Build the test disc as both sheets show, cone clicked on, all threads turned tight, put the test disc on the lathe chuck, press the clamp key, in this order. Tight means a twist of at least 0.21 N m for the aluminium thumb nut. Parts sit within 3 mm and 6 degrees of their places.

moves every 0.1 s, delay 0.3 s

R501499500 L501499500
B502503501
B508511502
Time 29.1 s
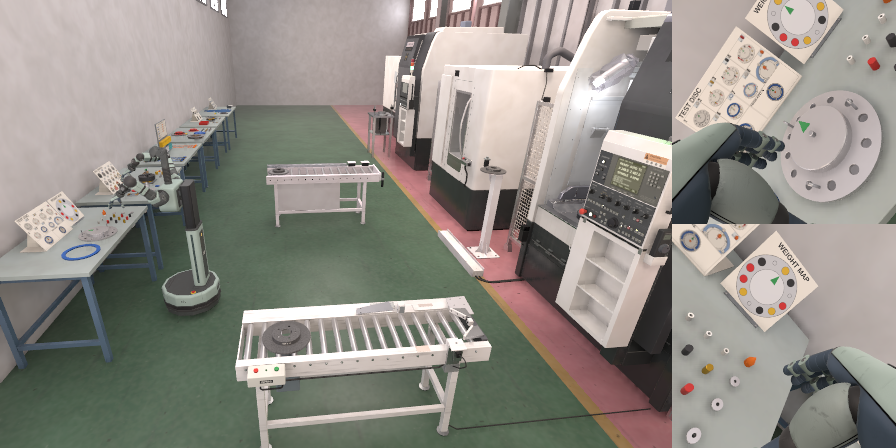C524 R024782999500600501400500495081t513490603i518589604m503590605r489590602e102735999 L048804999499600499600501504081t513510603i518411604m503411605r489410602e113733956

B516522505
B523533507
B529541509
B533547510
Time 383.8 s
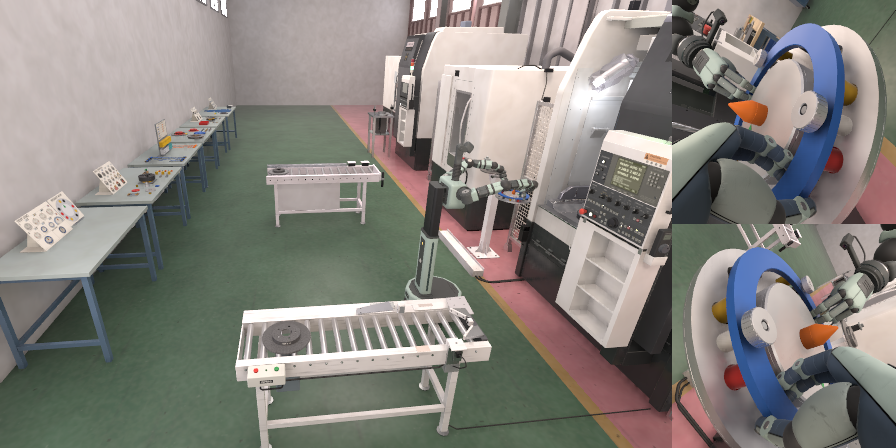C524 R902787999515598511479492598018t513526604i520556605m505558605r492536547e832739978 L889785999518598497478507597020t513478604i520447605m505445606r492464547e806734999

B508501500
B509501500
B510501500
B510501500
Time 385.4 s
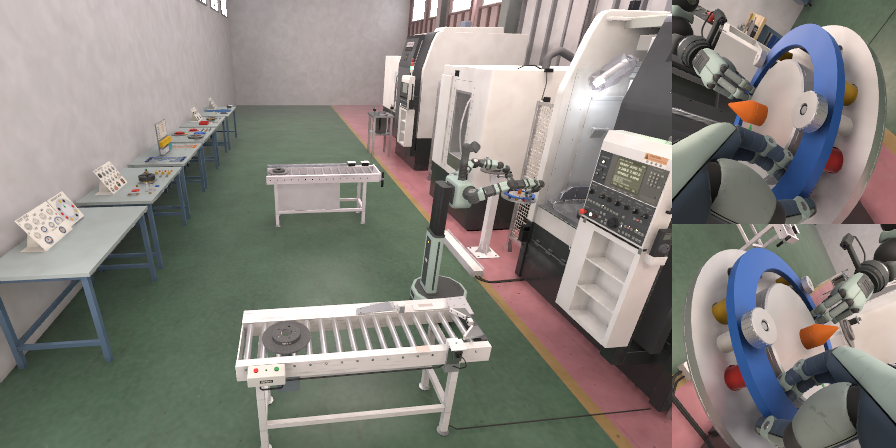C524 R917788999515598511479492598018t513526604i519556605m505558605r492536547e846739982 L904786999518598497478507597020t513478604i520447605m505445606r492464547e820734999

hold
B501500500
B502501500
B502501500
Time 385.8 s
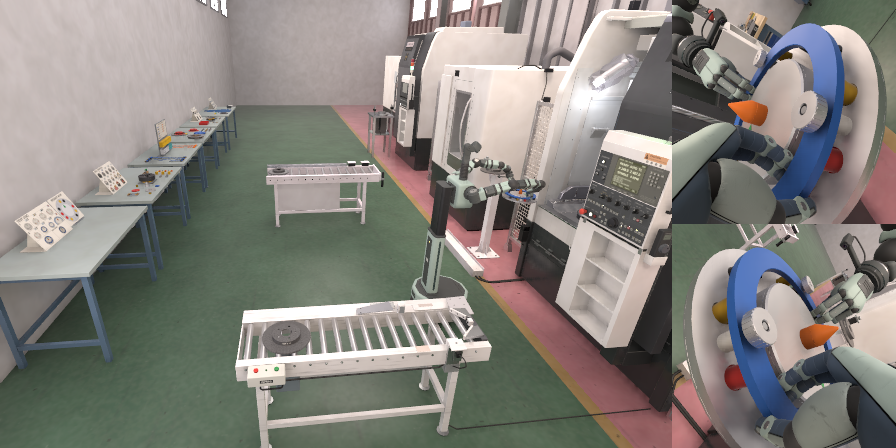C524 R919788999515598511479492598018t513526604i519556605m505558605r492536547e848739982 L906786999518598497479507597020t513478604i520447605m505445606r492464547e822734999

B503500500
B505500500
B506501500
B506501499
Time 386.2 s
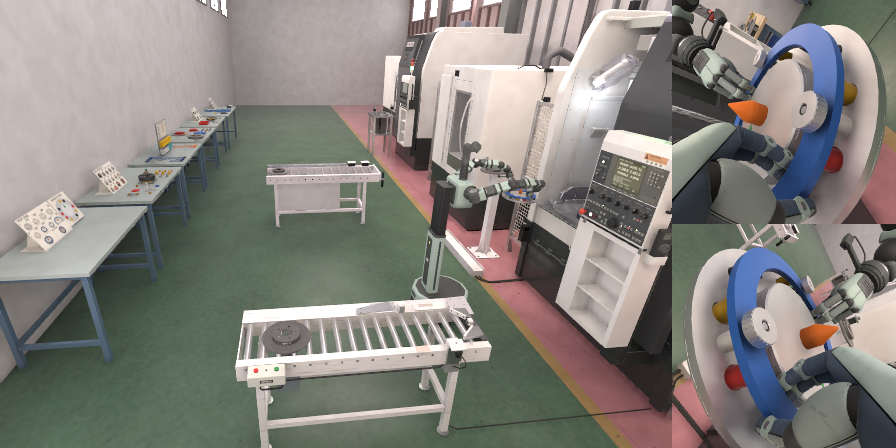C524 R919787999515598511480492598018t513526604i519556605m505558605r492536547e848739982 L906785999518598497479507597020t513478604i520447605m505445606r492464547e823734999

Lm499514494 B507500500
B508501500
B509501500
B509501500
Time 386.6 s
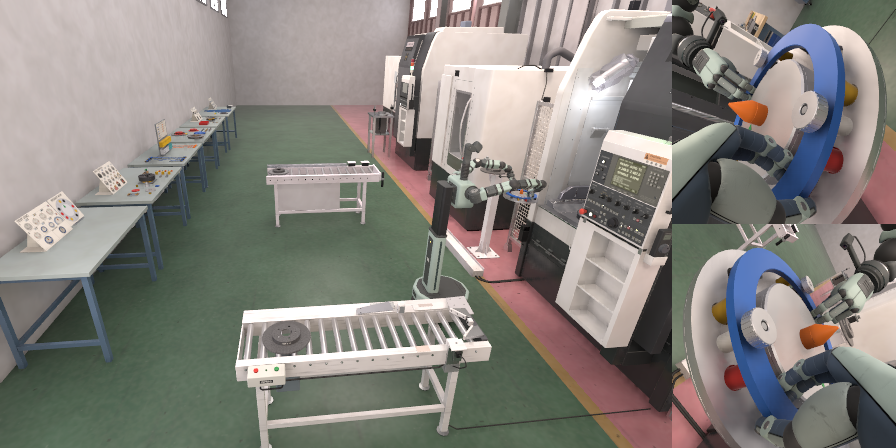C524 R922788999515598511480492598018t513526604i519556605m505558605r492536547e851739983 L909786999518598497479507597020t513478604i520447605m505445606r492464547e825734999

B510501500
B510501499
B511501499
Rt503532484m500486495 B511501500
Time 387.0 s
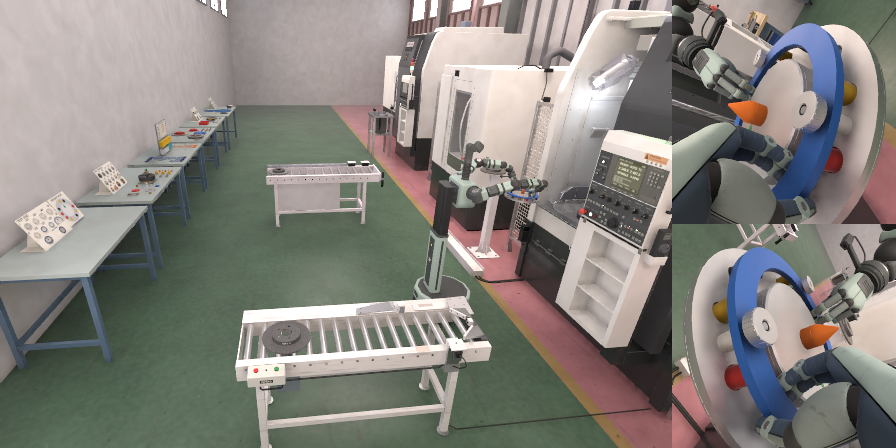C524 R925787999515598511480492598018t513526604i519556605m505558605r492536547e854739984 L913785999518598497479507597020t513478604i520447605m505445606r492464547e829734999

B510501500
B510501500
B510501500
B509501500
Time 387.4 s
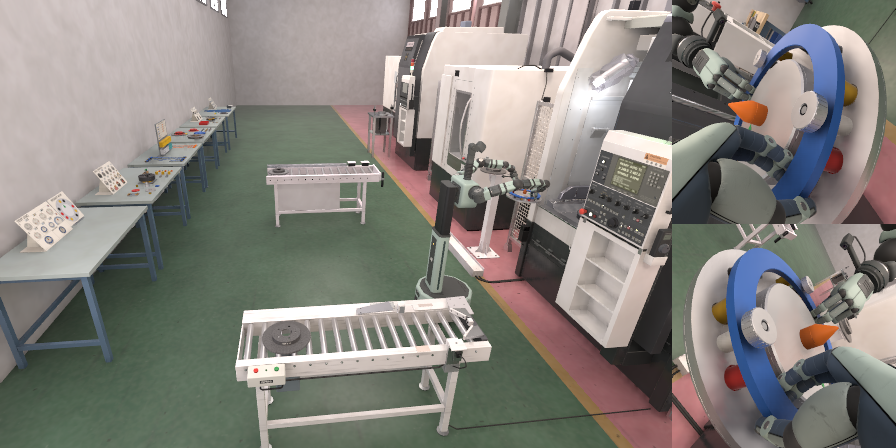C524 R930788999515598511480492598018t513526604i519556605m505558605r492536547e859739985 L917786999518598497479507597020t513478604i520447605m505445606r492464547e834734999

B509501500
B508501500
B507501500
B507501500
